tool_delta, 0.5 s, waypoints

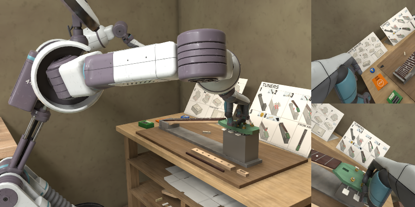R 321 397 1255, 6 100 4, 87 -7 49, 0, tips 21 43 134, 27 70 136, 9 55 79. L -82 215 1881, 1 100 0, -94 1 -35, 42, tips 22 -16 147, 21 -101 148, 9 -55 93. Base. Camera 566, -1 23 97, 100 4 0

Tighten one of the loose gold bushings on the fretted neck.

R501498500500498518500t501501499i501498499m500500500 L500500501501500501500t498499500i500500500m500500499 B500501500
